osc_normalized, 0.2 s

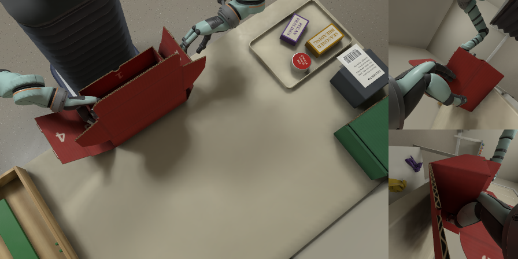R 489 -123 46, 83 -1 -56, 1 100 0, 0, tips 11 34 103, 14 44 105, 5 38 53. L 476 186 110, 11 -63 -77, 9 78 -62, 48, tips 13 -9 105, 18 -69 106, 4 -70 105. Base. Camera 863 -96 966, -23 17 -96, 59 81 1

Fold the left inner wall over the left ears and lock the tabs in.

[0.000, 0.000, 0.000, 0.000, 0.000, 0.000, 1.00, 0.000, 0.000, 0.000, 0.000, 0.000, 0.000, 0.000, 0.000, 0.000, -0.001, -0.166, -0.025, -0.143, -0.002, -0.013, -0.20, 0.000, 0.000, 0.000, 0.000, 0.000, 0.000, 0.000, 0.000, 0.000, 0.000, 0.000, 0.000]
